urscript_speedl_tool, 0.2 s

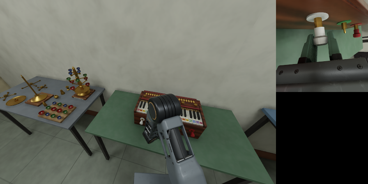R 213 702 422, 75 46 48, 60 -78 -17, 25. Base. Camera 792, 0 62 79, 100 0 0

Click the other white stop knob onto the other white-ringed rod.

speedl(in_tool([-0.004, 0.001, -0.002, 0.01, 0.01, -0.02]), a=5)
rq_move(255)
set_base([0.000, 0.000, 0.00])
